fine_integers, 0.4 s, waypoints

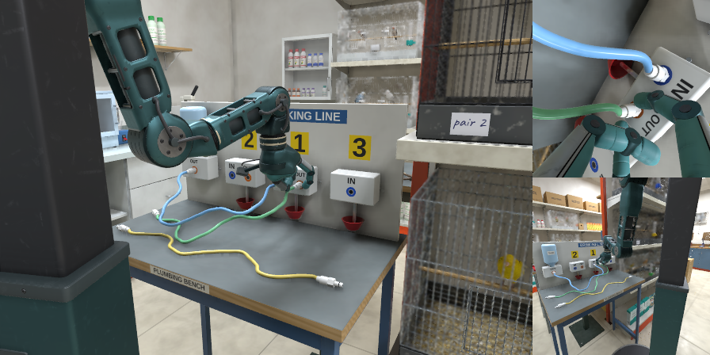R 458 -247 986, 65 -24 -72, 68 -25 69, 38, tips 0 30 107, 22 13 152, -22 13 152. Base. Camera -443 -371 1236, 95 21 -24, 21 -98 -2
45794,-24746,98558,20191,14046,5605,3751,0,2979,10666,2232,1289,15211,-2217,1280,15226,0,0,0

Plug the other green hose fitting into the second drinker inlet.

44440,-22067,100458,19411,15084,6065,3715,0,2969,10673,2223,1256,15215,-2226,1309,15183,-5,0,0
